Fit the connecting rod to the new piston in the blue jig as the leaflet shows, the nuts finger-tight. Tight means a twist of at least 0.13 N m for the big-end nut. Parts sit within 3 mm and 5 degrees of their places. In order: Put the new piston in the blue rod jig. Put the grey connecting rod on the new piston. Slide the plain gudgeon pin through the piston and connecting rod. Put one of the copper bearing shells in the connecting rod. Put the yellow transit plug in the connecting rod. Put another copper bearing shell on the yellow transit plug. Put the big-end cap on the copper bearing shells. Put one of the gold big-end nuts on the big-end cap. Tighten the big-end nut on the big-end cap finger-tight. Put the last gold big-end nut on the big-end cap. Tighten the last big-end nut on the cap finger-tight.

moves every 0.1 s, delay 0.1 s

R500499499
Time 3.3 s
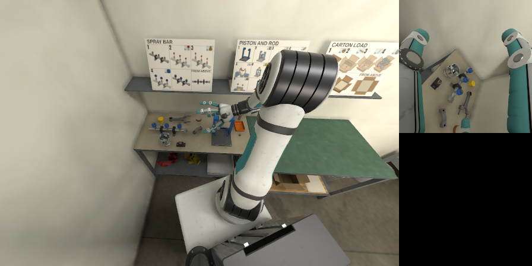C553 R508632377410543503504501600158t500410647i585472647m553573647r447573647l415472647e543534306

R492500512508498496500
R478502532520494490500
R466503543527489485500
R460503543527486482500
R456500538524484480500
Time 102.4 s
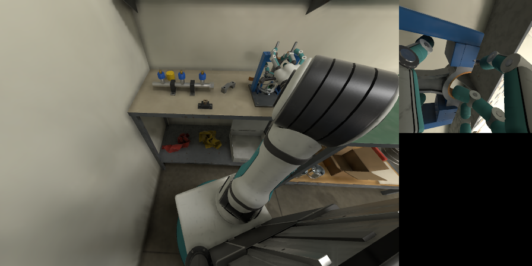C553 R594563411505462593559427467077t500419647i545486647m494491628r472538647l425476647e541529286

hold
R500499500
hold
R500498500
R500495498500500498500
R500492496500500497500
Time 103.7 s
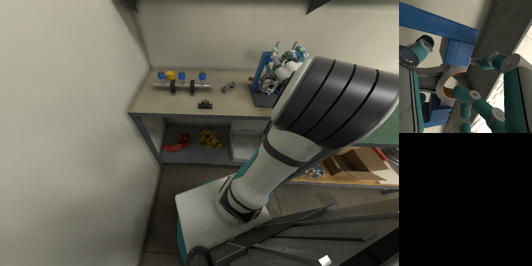C553 R594561410505462593557425467074t500419647i541487647m494491628r474535647l425476647e541528285

Ri489503499r507491499
Ri490503499r506492499
hold
hold
hold
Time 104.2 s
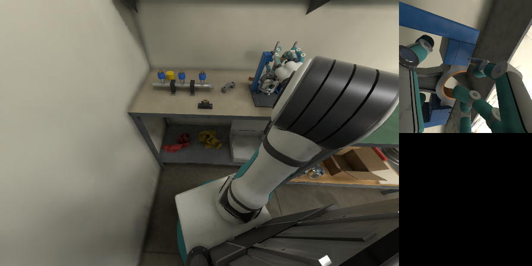C553 R594561410505462593557425467065t500419647i528491647m494491628r482524647l425476647e541528285

hold
R500502500
R500504501
R500504501
R500503500
R500503500
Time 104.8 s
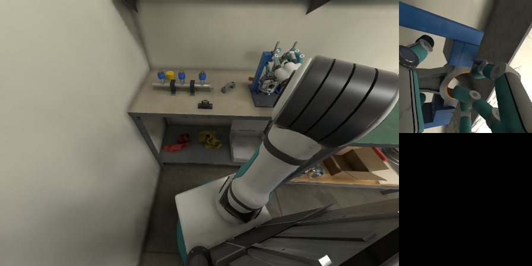C553 R594563411505462593557425467065t500419647i527491647m494491628r483523647l425476647e541528286

R500503500
hold
hold
hold
R499497492t500514500i518494500m521529516r489515500l503501500
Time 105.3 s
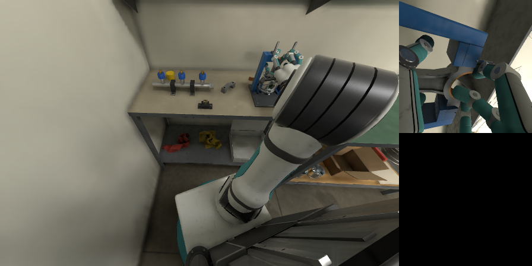C553 R594564411505462593557425467065t500419647i527492647m494491628r483524647l425476647e542529286

R498495484500500501500t500517500m535548519l506502500
R499496478t500518500l509503500
R499498476500499501500t500513500l510503500
R495500474500498501500t500511500l511503500
R490501474499496501500t500511500i501499500l511503500
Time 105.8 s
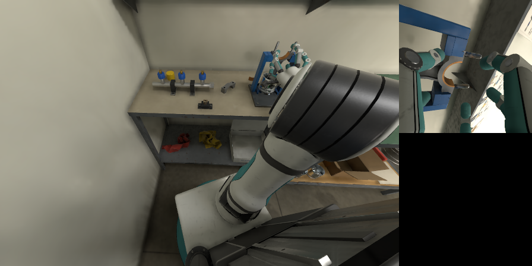C553 R594563401504463593559426467085t500441647i545486647m527537647r473538647l435479647e538528281

R476507481496490502500t500505500l511504500
R463515490492485503500t500505500l511504500
R457522499488482503500t500504500l511504500
R459524504487483503500t500504499i496501499m497496499r502497499l502501500
R474516504491489502500t500508498i490503497m493491497r506491497l507502498
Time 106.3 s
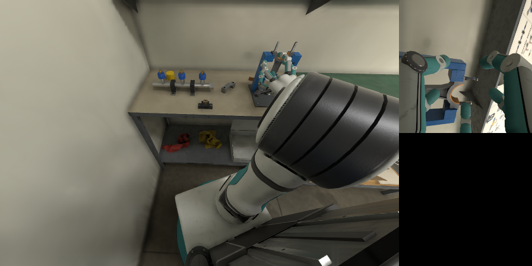C553 R577570395484475596567426492080t500451647i545485647m528539647r472538647l451484647e531527273

Rt500501500i501500500m500501500r499501500l503501500
hold
Rt500497501m504505501
hold
hold
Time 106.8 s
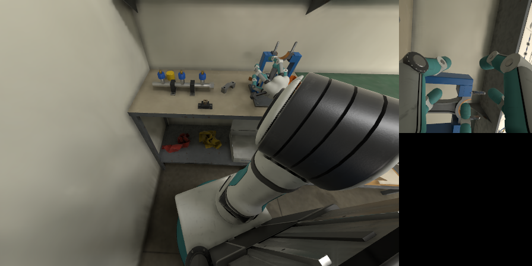C553 R572573396479480596568427500079t500452647i545485647m528539646r472539647l454485647e531527273

R500499500
R500496500e500497501
R500491500e501492501
R500487500e501487501
R500484500e501484501
R500480500e500481501
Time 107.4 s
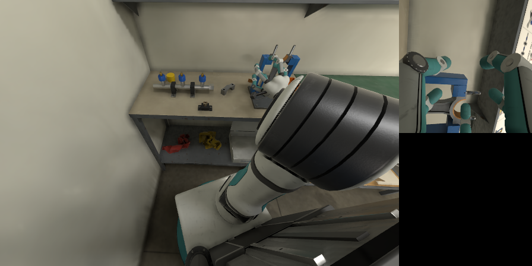C553 R572573396479480596568427500080t500452647i545485647m528539646r472539647l454485647e531527273

R501476500e500479500
R501473500e498478498
R500473500e498479498
R500477500e499479499
R500479500e500479500
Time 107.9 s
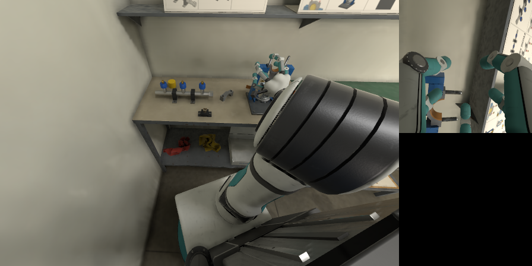C553 R572571396479480596568427500080t500452647i545485647m528539646r472539647l454485647e530527272

R500479500e501479501
R500478500e500478501
R500478500e500478501
R500478500e500478500
R500479499e501479501
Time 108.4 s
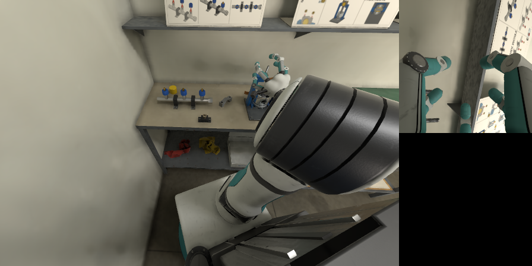C553 R572571396479480596568427500080t500452647i545485647m528539646r472539647l454485647e530527272

R501478499e500479500
R501479500e501479501
R500478500e500479500
R500479500e500479500
R500478500e500479500
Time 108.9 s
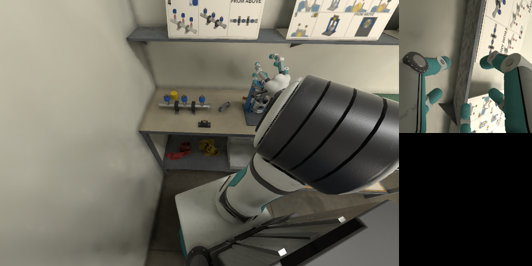C553 R572571396479480596568427500080t500452647i545485647m528539646r472539647l454485647e530527272

R500479500e501479501
R500478500e500479501
R501478500e500479500
R501479500e501479501
R500479500e500479500
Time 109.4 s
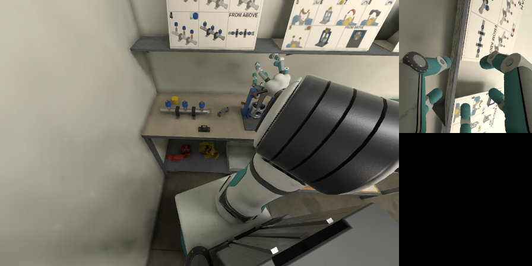C553 R572571396479480596568427500080t500452647i545485647m528539646r472539647l454485647e530527272

R500479500e500479500
R500478500e500479500
R500478500e500479500
R500479500e501479501
R500479499e501479501
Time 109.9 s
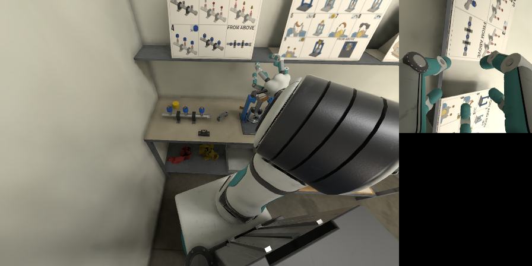C553 R572571396479480596568427500080t500452647i545485647m528539646r472539647l454485647e530527272

R501479499e500478501
R501480500e501478501
R500483500e503479503
R500487500e503482503
R500491500e502489502
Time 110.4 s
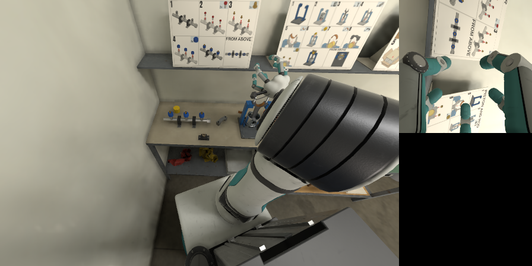C553 R572573396479480596568427500080t500452647i545485647m528539646r472539647l454485647e531527273

hold
hold
hold
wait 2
R485514510493492501500
R470528521487485501500
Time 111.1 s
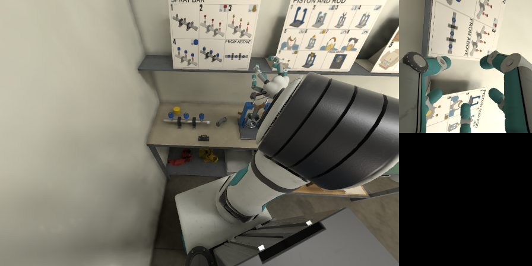C553 R571574396477481596568427501080t500452647i545485647m528539646r472539647l454485647e532527274

R464535526484484500500
R464537525484485499500
R464537524484485498500
R464537524484485496500
R465537524485486494500
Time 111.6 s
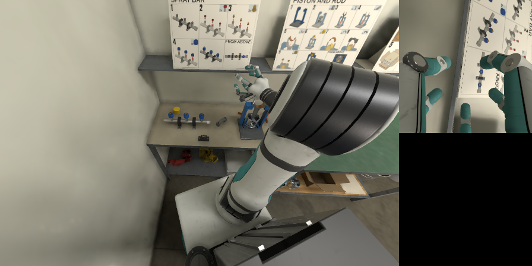C553 R553592408453505588563432537080t500452647i545485647m528539646r472539647l454485647e539528284

R465538523487488493500
R464538522488488492500
R463537522488488491500
R463536522490489490500
R462536521491489489500
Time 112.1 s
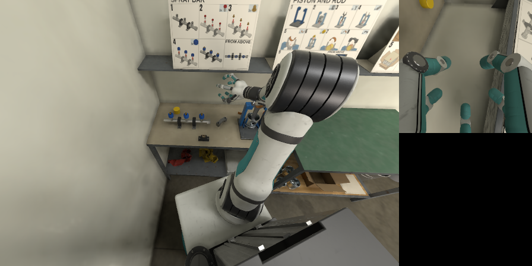C553 R531615421436535569539438568080t500452647i545485647m528539646r472539647l454485647e543533304

R461536519492489488500
R461536519493489488500
R460535518495489487500
R459534517496489487500
R457533516497489486500
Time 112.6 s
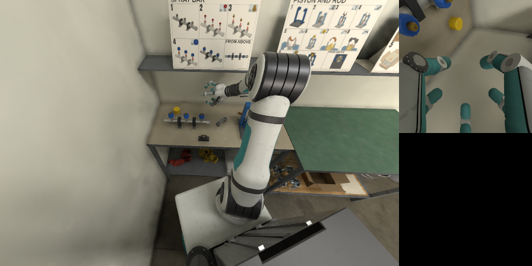C553 R510636432434557549510442581080t500452647i545485647m528539646r472539647l454485647e539541321

R456533515497489486500
R455531515499490486500
R454530514500490485500
R453528514501490485500
R452527514502490484500
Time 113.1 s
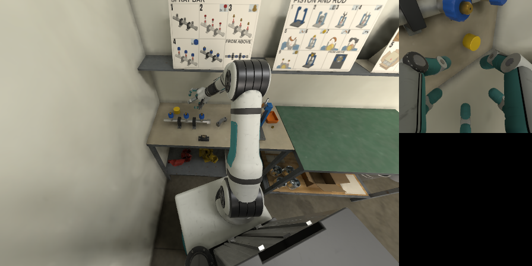C553 R488653439442574535481446582080t500452647i545485647m528539646r472539647l454485647e530550333

R450525513504491483500
R448522513506491483500
R448519514508492482500
R452516515509494483500
R470509509506497489500
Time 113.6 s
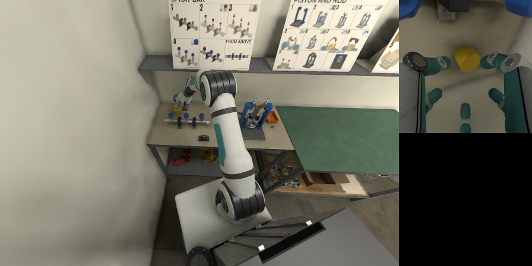C553 R459668448465587534448452570080t500452647i545485647m528539646r472539647l454485647e508565342

R491502503
hold
hold
R501499499
hold
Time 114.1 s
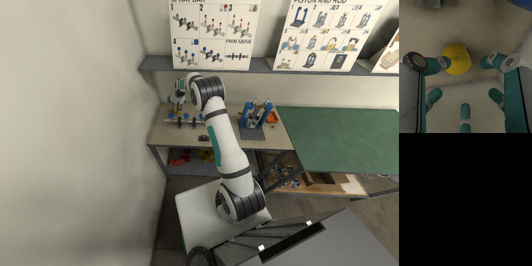C553 R454669450470588536444453568080t500452647i545485647m528539646r472539647l454485647e506567343

R501504499
R502511498501500500500
R502516498
R501515499
R501514499
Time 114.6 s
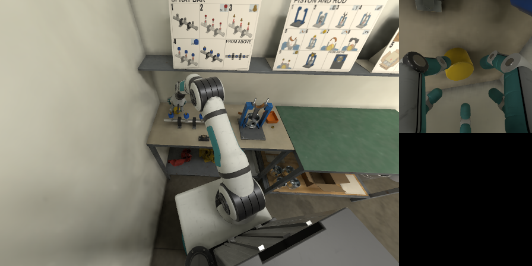C553 R454675450470588537444452568080t500452647i545485647m528539646r472539647l454485647e506569344

R501512499
R502508499
hold
R501500499
hold
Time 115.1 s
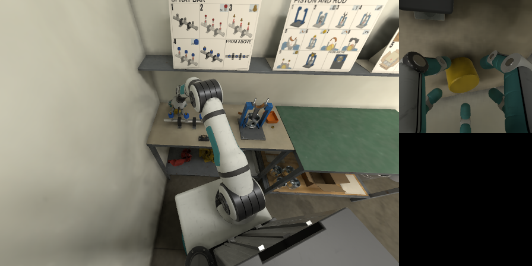C553 R454679449470588537444452568080t500452647i545485647m528539646r472539647l454485647e505571345

hold
Ri491503501l509503501
hold
Ri491503501l510503501
Ri489503499l511503499
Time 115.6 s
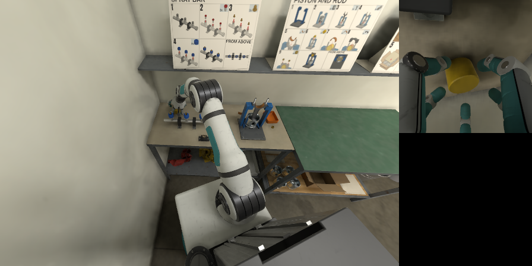C553 R454680449470588537444452568080t500452647i537488648m528539646r472539647l462488648e505571345

Ri490503499l511503499
hold
Ri495502499l506502499
Ri492503498l508503498
Ri489503497l511504496
Ri486503496l513504495
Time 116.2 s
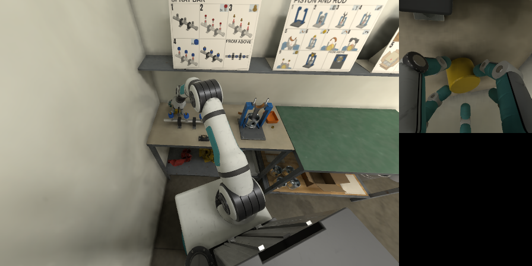C553 R454680449470588537444452568080t500452647i531491648m528539646r472539647l470491648e505571345

Ri485501495l516503494
Ri483500493l517501493
Ri483499493l517499493
hold
R502498499
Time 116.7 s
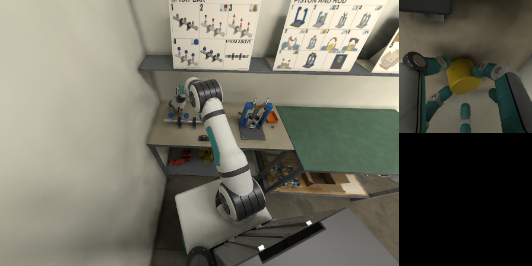C553 R454680449470588537444452568080t500452647i529491648m528539646r472539647l471492647e505571345

hold
hold
R502499500
hold
hold
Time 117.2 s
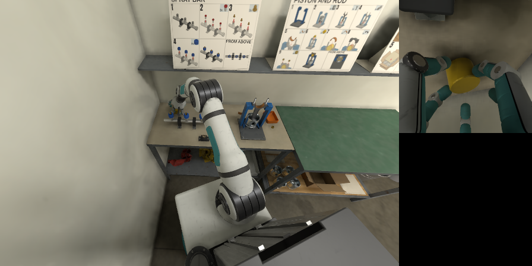C553 R455679450470588537444452568080t500452647i529490648m528539646r472539647l471491648e506571345

R501491499
R501482499500501501500
R506473499500503503500
R513468498499506505500
R529465492496513510500
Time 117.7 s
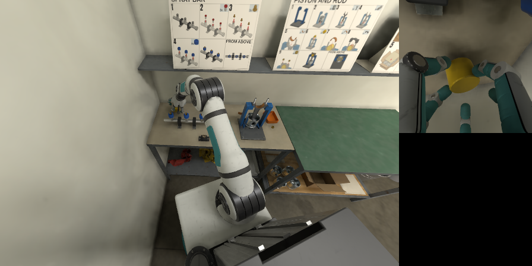C553 R456673449469587538446451569080t500452647i529490648m528539646r472539647l471491648e507567343

R544465486493521515500
R552467481491525518500
R553471479491526519500
R553474477490527519500
R553476475490528518500
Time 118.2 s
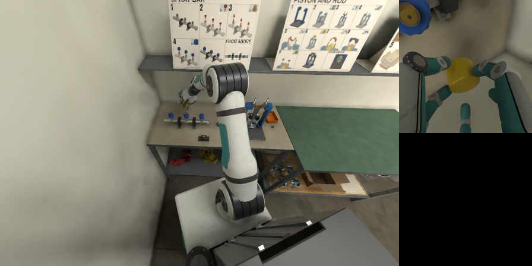C553 R479655441460582542495453588080t500452647i529490648m528539646r472539647l471491648e523547329

R553478474490528518500
R551480473491529519500
R549483472491529519500
R548485472491529519500
R546486472491528519500
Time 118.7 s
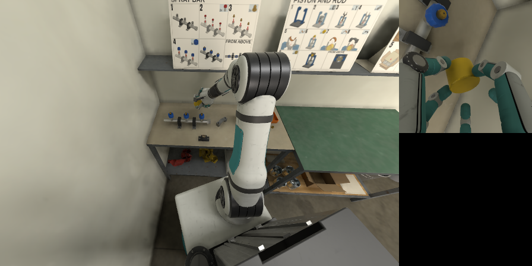C553 R506644427457574551555477580080t500452647i529490648m528539646r472539647l471491648e534536312

R544487472492528519500
R543489473492529519500
R542491473492529520500
R540492474493528520500
R539492475494528520500
